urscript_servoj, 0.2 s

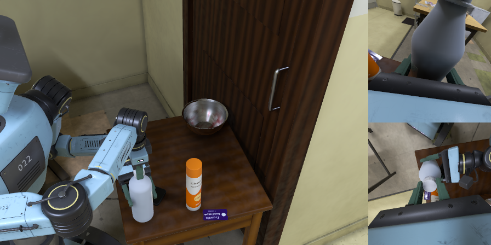R joints 91 -23 -88 72 -89 92 -127, 307 212 924, -2 0 -100, -67 74 1, 32. L joints -29 5 19 131 73 -65 118, 314 205 794, 66 -67 -35, -71 -71 1, 72. Torso joints 219. Camera 727 -443 1818, -28 69 -67, 93 37 -1
servoj([1.5846, -0.3938, -1.5380, 1.2640, -1.5517, 1.5972, -2.2190]) # right
rq_move(181) # right
servoj([-0.5108, 0.0948, 0.3356, 2.2789, 1.2828, -1.1365, 2.0516]) # left
rq_move(87) # left
set_torso([0.219])

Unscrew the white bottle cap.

servoj([1.5969, -0.3899, -1.5335, 1.2727, -1.5560, 1.5970, -2.4324]) # right
rq_move(254) # right
servoj([-0.5173, 0.0912, 0.3363, 2.2809, 1.2888, -1.1307, 2.0306]) # left
rq_move(103) # left
